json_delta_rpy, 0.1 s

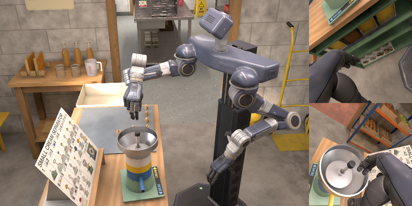R 497 -23 369, 1 1 -100, 71 71 1, 60, tips 16 9 125, 24 84 126, 7 84 125, -10 40 66, -22 39 59. L 204 254 50, -23 7 -97, -89 39 23, 96, tips 15 12 123, 21 -106 124, 4 -106 125, -13 -107 121, -28 -104 102. Base. Camera 1064 1043 1093, -46 -74 -49, -84 54 -2

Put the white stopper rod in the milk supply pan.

{"right": {"position": {"x": -13.4, "y": -21.4, "z": -0.2}}, "left": {"position": {"x": 0.1, "y": -0.4, "z": 0.1}}}
